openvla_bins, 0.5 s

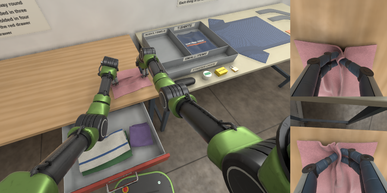R -16 -157 997, 1 59 81, 48 70 -53, 4, tips 0 -10 142, 12 11 144, -12 11 144. L -206 -95 947, 0 57 82, -35 -77 53, 0, tips 0 9 144, 12 -8 146, -12 -6 146. Base. Head -10 55. Camera 1551, 0 -57 -82

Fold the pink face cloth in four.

121 104 97 152 115 124 0 128 128 128 128 128 128 128 128 128 120 101 100 148 119 129 0 128 128 128 128 128 128 128 128 128 128 128 128 128 128
